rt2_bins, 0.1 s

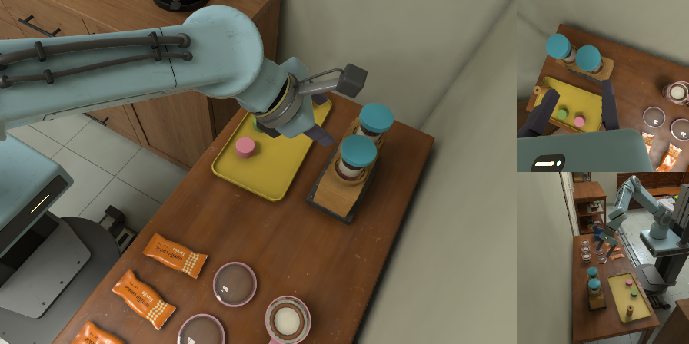R 649 390 267, 60 36 -71, 53 -85 2, 66. Camera 705 91 661, -23 44 -87, 86 51 3

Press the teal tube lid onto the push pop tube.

0 128 128 128 128 128 128 21
